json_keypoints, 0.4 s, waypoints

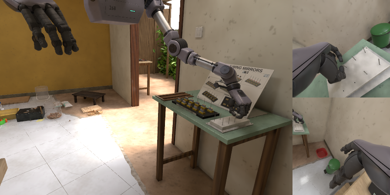R 454 -448 374, -8 16 -98, 93 37 -1, 96, tips 15 -12 123, 26 105 124, 5 106 125, -16 106 122, -40 102 103. L 614 295 37, 0 0 -100, -93 37 0, 3, tips 15 -33 109, 22 -60 109, 5 -44 74, -11 -40 66, -27 -38 60. Base. Camera 914 -556 384, -72 62 -30, 65 76 1
{"right": {"points": [463.8, -467.2, 492.3, 400.6, -469.2, 375.0, 508.3, -426.1, 373.6], "thumb": [15.0, -12.1, 123.1], "index": [25.9, 105.4, 124.4], "middle": [5.0, 106.3, 125.3], "ring": [-16.1, 106.2, 121.7], "little": [-39.7, 102.0, 103.2]}, "left": {"points": [613.4, 295.8, 156.6, 602.6, 299.8, 36.6, 624.5, 291.2, 36.6], "thumb": [15.2, -33.2, 108.6], "index": [22.0, -59.7, 109.5], "middle": [5.0, -43.5, 74.2], "ring": [-11.3, -40.2, 65.9], "little": [-27.0, -37.6, 59.6]}, "base": [0.0, 0.0, 0.000]}

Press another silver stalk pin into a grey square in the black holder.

{"right": {"points": [463.7, -467.3, 492.4, 400.5, -469.3, 375.0, 508.2, -426.1, 373.7], "thumb": [15.0, -12.0, 123.1]}, "left": {"points": [612.9, 295.6, 131.0, 602.3, 299.8, 10.9, 624.0, 291.3, 11.0], "thumb": [14.9, -33.4, 108.6], "index": [21.8, -59.3, 109.1], "middle": [5.0, -43.5, 74.3], "ring": [-11.3, -40.2, 66.0], "little": [-27.0, -37.6, 60.3]}, "base": [-0.1, 0.0, 0.000]}
